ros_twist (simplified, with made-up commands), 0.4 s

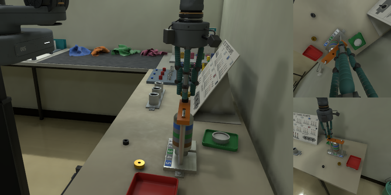R 650 3 186, 0 0 -100, 5 100 0, 29. Base. Camera 658 -694 429, -17 92 -36, 98 18 1

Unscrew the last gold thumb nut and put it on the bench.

twist: {linear: {x: 0.000, y: 0.000, z: 0.000}, angular: {x: 0.00, y: 0.00, z: 2.16}}
gripper: {position: 0.020}
cmd_vel: {linear: {x: 0.000, y: 0.000}, angular: {z: 0.000}}
